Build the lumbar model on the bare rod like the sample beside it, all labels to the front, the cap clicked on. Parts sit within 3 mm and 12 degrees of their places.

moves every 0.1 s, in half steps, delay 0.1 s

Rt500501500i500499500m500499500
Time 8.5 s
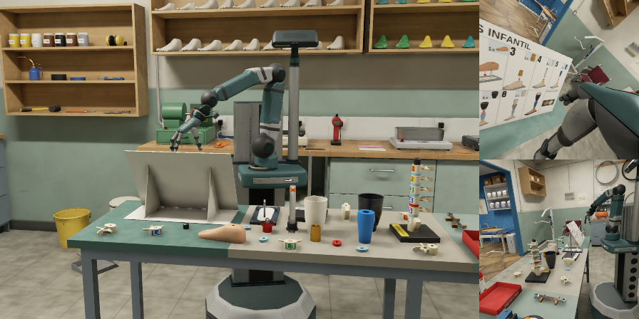C510 R448578727500600499412500453096t515488623i521606624m504606625e545499784

R493510488500498500500t500512501i500488501m500488500
R484526470500496500500t500511501i500487501
R483512449498494499500t500515501i500487501m500488500
R493476431494492498500t500512500i500490500m500488500
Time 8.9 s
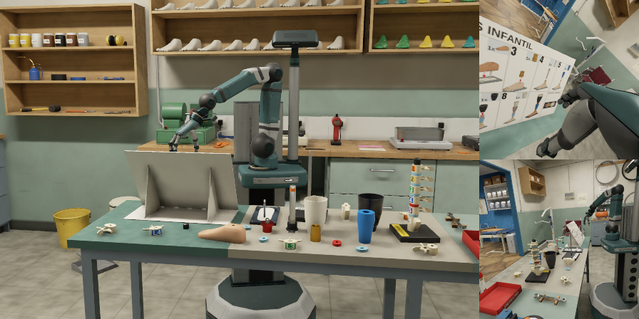C510 R445581723501600499413500451081t515498624i521594625m504596625e542498782

R511440426496488499500t500504500i500498500m500499500
R525416428500480500500t500509500i500494500m500496500
R541414429501474502500t500502500i500499500m500499500
R559426423501470502500t500510500i500495500m500495500
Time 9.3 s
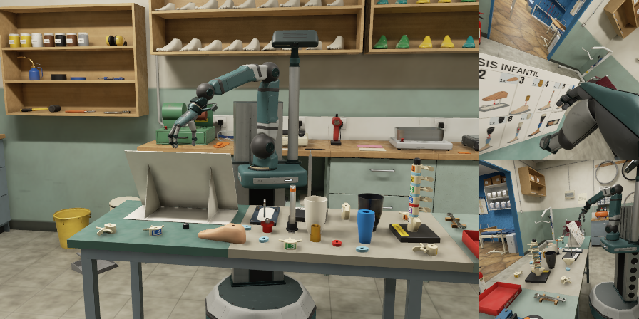C510 R448567708501600498419500441065t515508624i521587626m504590625e537498781

R576444418499468502500t500499500i500499500m500496500
R586462417498468501500t500506500i500496500m500498500
R595476417498470499500t500496500i500501500m500499500
R600486418496470499500i500501500
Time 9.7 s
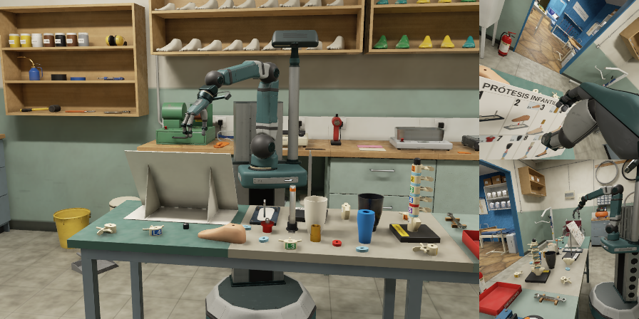C510 R464556691499600499435499424057t515512625i521584626m504586625e537498784

R606492422496468501500
R612498430493468502500
R616504437493466504500
R619510447490464505500
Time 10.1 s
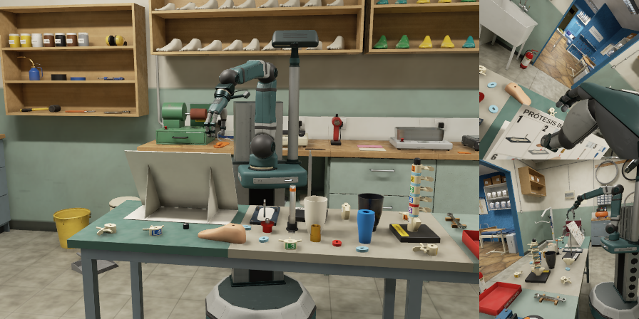C510 R485555676499600495455495411062t515509625i521585626m504586625e535498785

R624516452490464505500
R625520457488464505500
R624520459488464507500
R626520461488464505500
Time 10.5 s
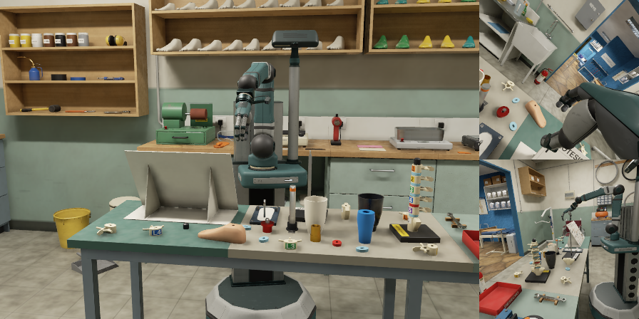C510 R513558664495599486485485402062t515509625i521585626m504586625e532498787

R625520463489466503500
R624518467487468502500
R627514472486470498500
R627510478488472497500
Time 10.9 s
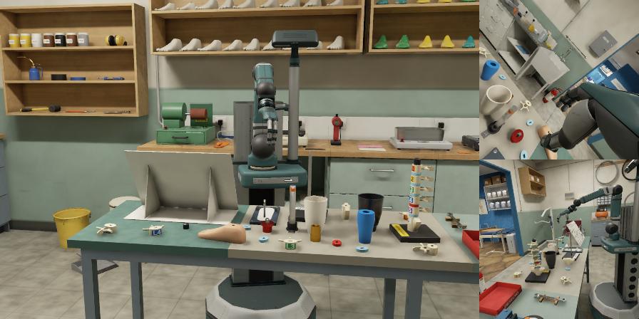C510 R535561658496597478506478403062t515509625i521585626m504586625e531498784

R628506482490476493500
R628502489491478489500
R628502495491478489500
R627506501493478490500
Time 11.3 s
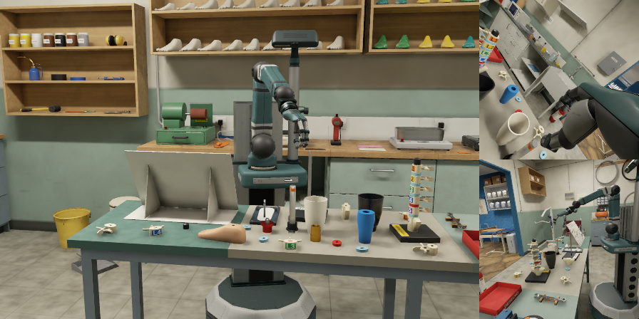C510 R562562654506595471522470407062t515509625i521585626m504586625e530497779

R623516512493478490500
R617532527493478490500
R606550545492478491500
R592566557491478493500
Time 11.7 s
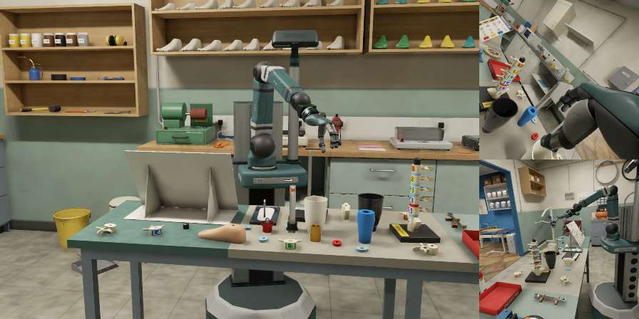C510 R587566657517593467534464413062t515509625i521585626m504586625e531497774

R580578562493478494500
R570588562493480496500
R552600552495484496500
R528612541495490495500
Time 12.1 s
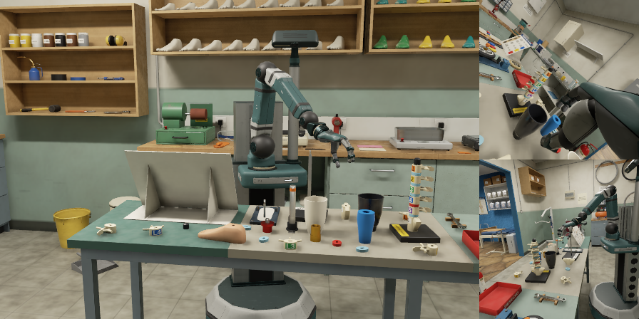C510 R603583669524590465546458422062t515509625i521585626m504586625e534498770

R506618529497496497500
R494616521496496501500
R489600518497498503500
R486578513497498503500
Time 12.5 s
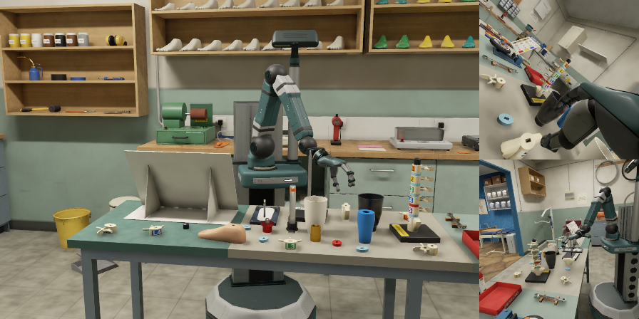C510 R604608675526589463549455425062t515508625i521585626m504586625e544501756

R490546507
R495518503
hold
R500500500
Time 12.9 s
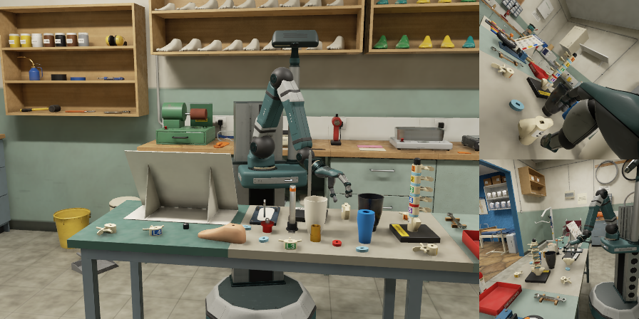C510 R602617676525589462549454426062t515508625i521585626m504586625e549504748

hold
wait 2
R502504501509510484500
R504512501517518470500
R504528501518518468500
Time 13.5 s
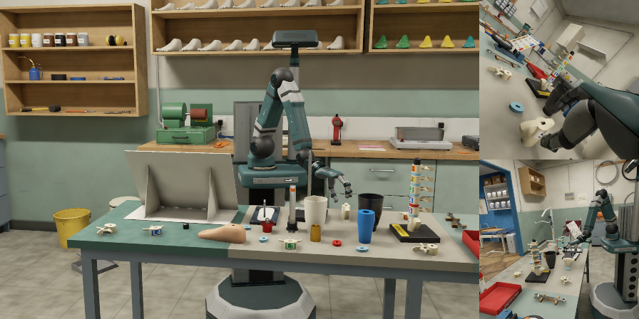C510 R603618676533588466539454420062t515508625i521585626m504586625e550505746

R506540502512514472500
R520536504507504483500
R536522504502496494500
R547510497500492500500
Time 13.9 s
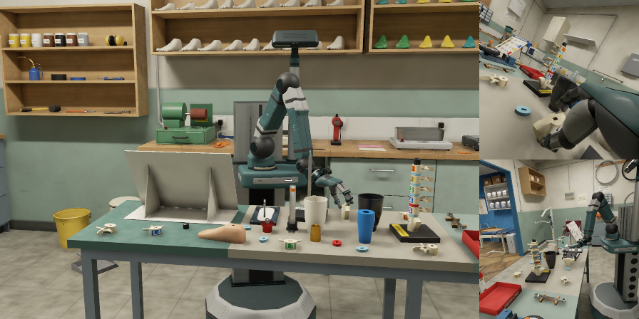C510 R606624677543585469529455416062t515508625i521585626m504586625e555510740

R551504488500492500500
R549500474
R541498466500498500500
R528498468
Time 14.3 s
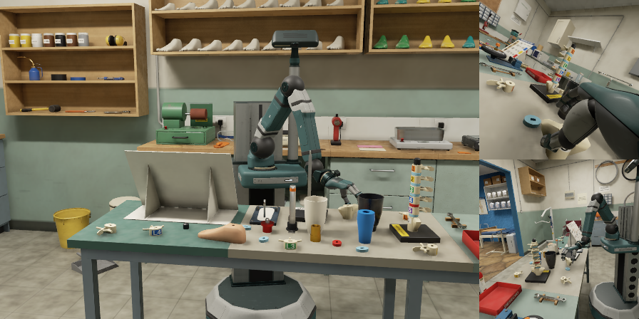C510 R618625672545585472533455417062t515508625i521585626m504586625e561513737

R515498477
R505500489
R501496496
R499480504
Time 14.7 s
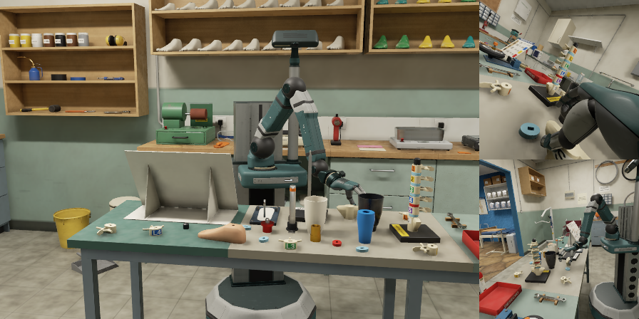C510 R620625669544585472533455417062t515508625i521585626m504586625e561514736

R493464509502500501500
R470462510518508501500
R446470507535520500500
R429486509546528499500
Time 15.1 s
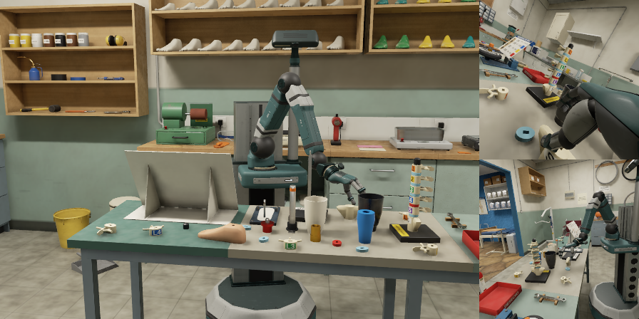C510 R614618671543588480527467410062t515508625i521585626m504586625e554507744

R425504508549534497500
R431512507543536496500
R445510505535532493500
R468506503520518497500
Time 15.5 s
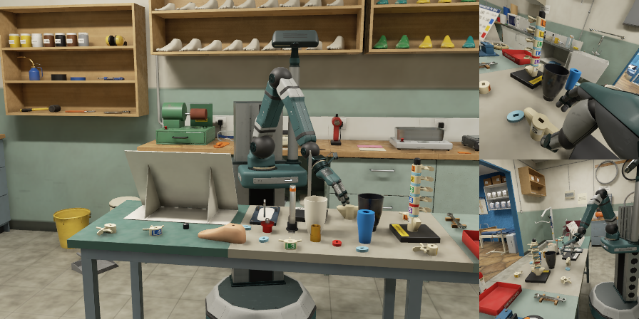C510 R600619674544590498502497400062t515508625i521585626m504586625e547504748

R488502499506506500500
hold
hold
hold
hold
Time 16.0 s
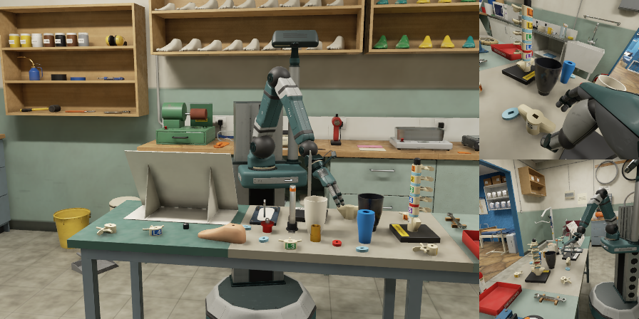C510 R598620673544590500499500400062t515508625i521585626m504586625e546504749

hold
R516502501499500496500t500505500i500496500m500495500
R535504500500500492500
R544506500501502490500i500496500m500495500
R544510500499502487500t500504500i500495500m500495500
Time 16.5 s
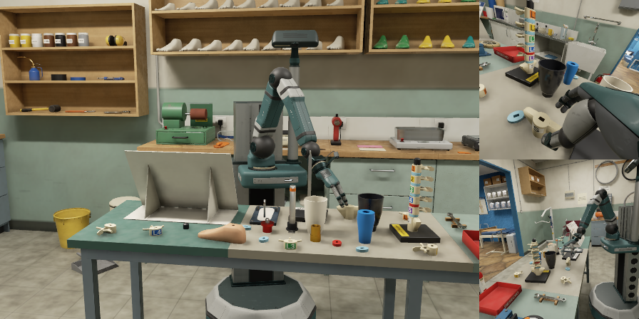C510 R605621673548588500498501400054t515512625i521582626m504581626e549505747

R531518501t500499500i500499500m500499500
R516528501499500496500t500505499i500496499m500498499
R506528500t500502500i500498500m500499500
R502526501t500506499i500495499m500497499
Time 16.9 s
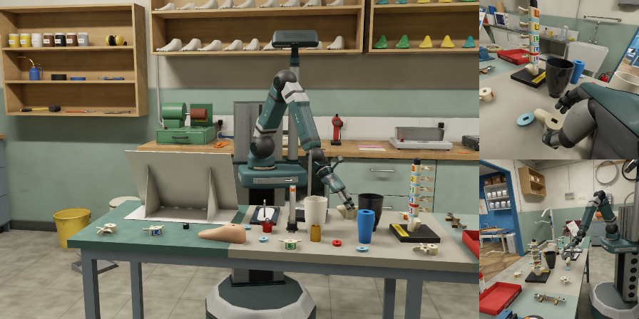C510 R609625673552585499498500400048t515515624i521578625m504579625e552507743

Rt500500501i500500501m500500501
R500504500i500501500m500499500
Rt500499500
hold
Rt500506500i500495500m500495500
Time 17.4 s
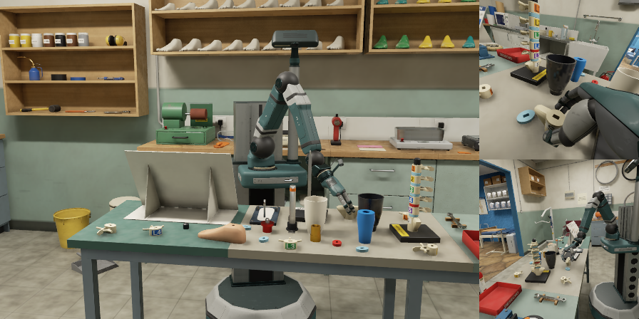C510 R609627673552585499498500400046t515516625i521578625m504577625e554509741

Rt500505500
Rt500505500i500495500m500495500
Rt500505500i500495500m500495500
Ri500495500m500495500
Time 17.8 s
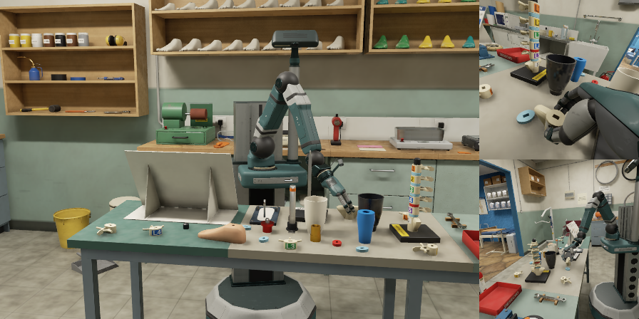C510 R609627673552585499498500400036t515521624i521573625m504572625e554509741

Rt500504500i500495500m500495500
Rt500504500i500495500m500495500
Rt500503499i500498499m500499499
Rt500510498i500495499m500498499
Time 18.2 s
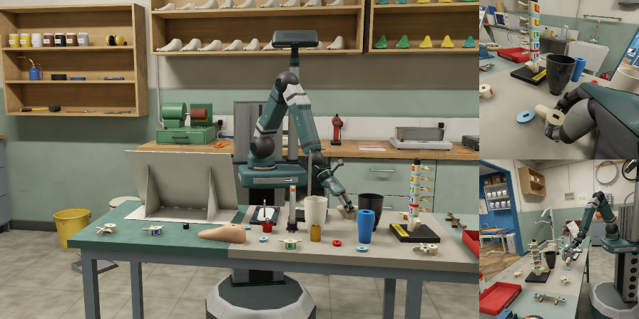C510 R609627673552585499498500400029t515524625i521568626m504567626e554509741

Rt501517495i500491497m500496498
R500496500t501519495i500489497m500495498
R500476500i499488497m500493498
R499452502
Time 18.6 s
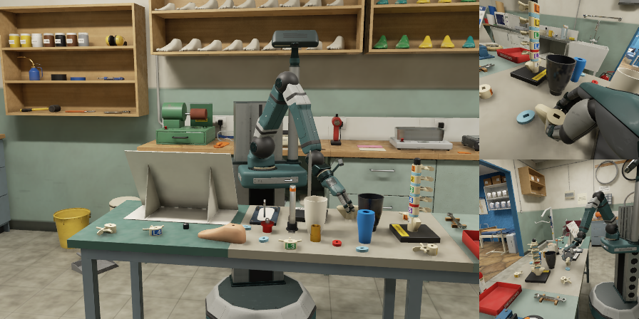C510 R609626673552585499498500400027t515526624i521568625m504568625e553508742

R507424506500494506500
R514406508501486513500t502518495
R516412509501484513500
R514434508499488510500
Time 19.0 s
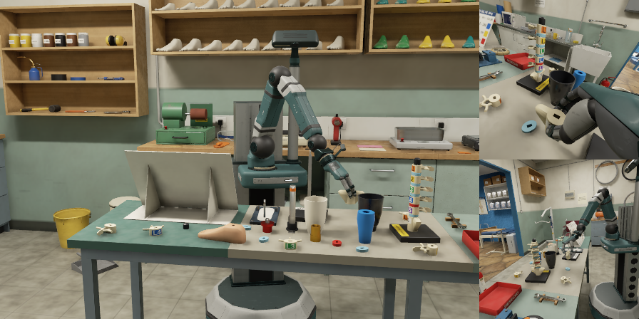C510 R611610675547588502505500400026t515526624i521567625m504567625e548503751

R509464505500492506500
hold
hold
hold
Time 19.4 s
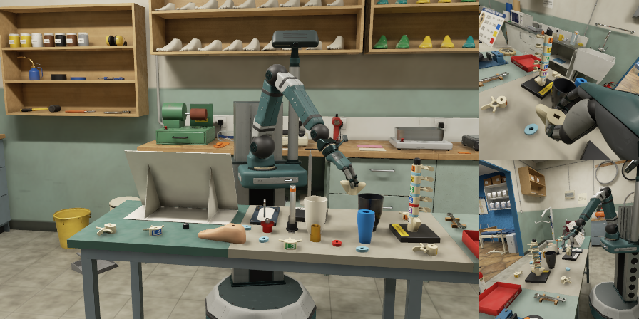C510 R612603676543590504509500400026t515526624i521567625m504567625e544501757

hold
R500494500
R500484500e500484500
R500472500e501470498
R500464500e501460498
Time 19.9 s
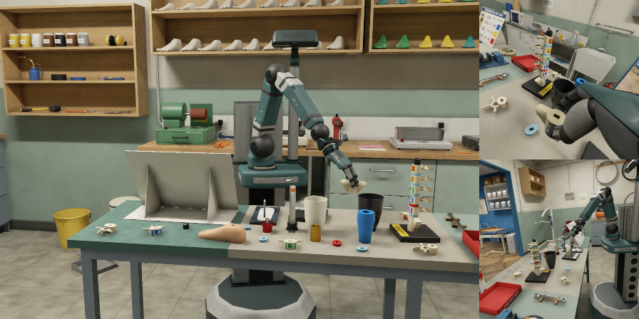C510 R612601676543590504509500400026t515526624i521567625m504567625e544498757

R498456501e497458503
R498448501e496456507
R500450500e496458505
R501456498e499460502
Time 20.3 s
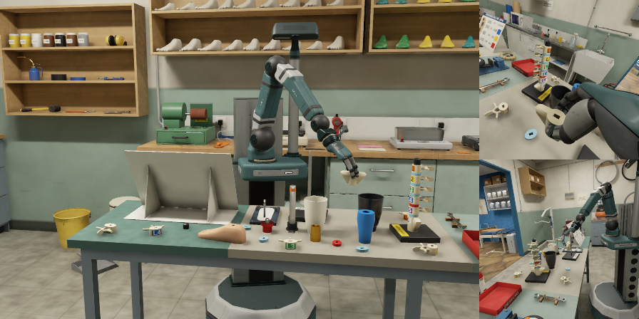C510 R612592676543590504509500400026t515526624i521567625m504567625e544491757

R500462500e500460500
R500460500e500460500
R500462500e501460498
R500460500e500460500
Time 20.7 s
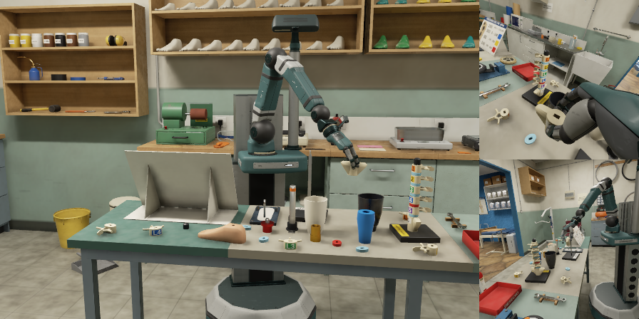C510 R612582676543590504509500400026t515526624i521567625m504567625e544480758

R500458500e499460502
R500460500e500460500
R500460500e500460500
R500460500e500460500
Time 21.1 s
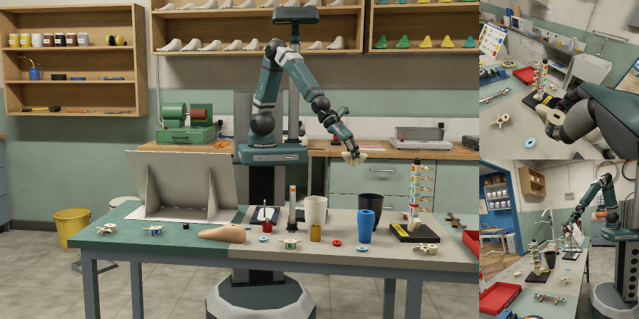C510 R612574676543590504509500400026t515526624i521567625m504567625e544473758

R500460500e500460500
R498462499e500460500
R498462499e500460500
R500460500e500460500
